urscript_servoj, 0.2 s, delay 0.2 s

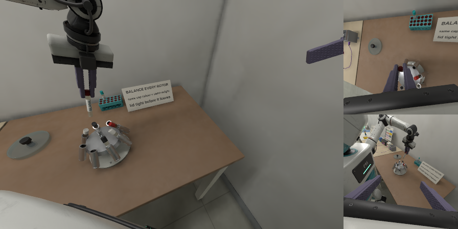R joints 80 61 -32 99 -41 92 -27, 369 -179 415, -4 87 -48, 100 0 -9, 128. L joints -25 139 33 104 -67 96 -94, 403 391 254, -7 43 -90, 76 -56 -33, 15. Torso joints 360. Base. Camera 150 21 474, 70 18 -69, 25 -97 0
servoj([1.3939, 1.0616, -0.5629, 1.7296, -0.7116, 1.6100, -0.4748]) # right
rq_move(0) # right
servoj([-0.4441, 2.4291, 0.5729, 1.8130, -1.1609, 1.6830, -1.6415]) # left
rq_move(225) # left
set_torso([0.360])
set_base([0.000, 0.000, 0.0000])

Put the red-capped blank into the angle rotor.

servoj([-0.5187, 2.4067, 0.5674, 1.9626, -1.1025, 1.7339, -1.3777]) # left
rq_move(236) # left
set_base([0.000, 0.000, 0.0001])
